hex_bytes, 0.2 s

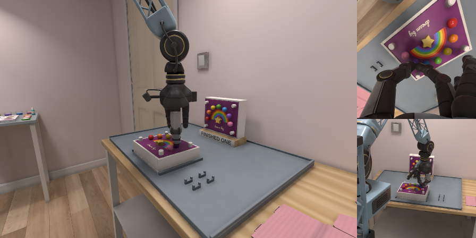R -7 182 538, 1 100 6, 3 -6 100, 0, tips 0 -14 176, 30 114 165, 0 6 175, -30 114 165. Camera 280, 0 22 98, 100 1 0

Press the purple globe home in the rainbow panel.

7FF80C7578008007FFFFF800800800800800800800800800800800800
